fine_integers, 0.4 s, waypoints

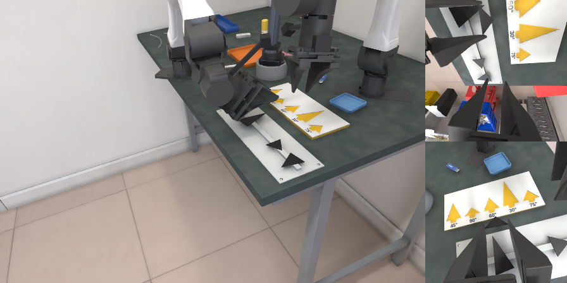R 267 58 79, -46 56 -69, 77 64 1, 39. L 311 132 126, 27 0 -96, -40 91 -11, 27. Camera 918 199 446, -72 -34 -61, -37 92 -9
26737,5761,7937,-9951,-21525,-4471,3898,31066,13223,12586,-6042,28127,-803,2690

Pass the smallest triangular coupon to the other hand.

23479,5743,7528,-10126,-22767,-2953,3839,35681,18999,12644,-3736,29569,350,2728
